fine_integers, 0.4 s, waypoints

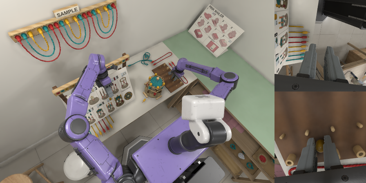R 415 -520 30, 0 0 -100, 100 1 0, 17. L 470 68 312, -50 1 -87, -87 2 50, 19. Base. Camera 122 215 1096, 31 -33 -89, -59 -80 9
41494,-52019,2985,-22115,-22287,41,1718,47037,6752,31226,19086,-19538,-5249,1858,0,0,0

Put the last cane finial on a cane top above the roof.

41702,-50220,10113,-20539,-23794,-30,1333,47049,6761,31221,19086,-19538,-5250,1858,-1,1,5
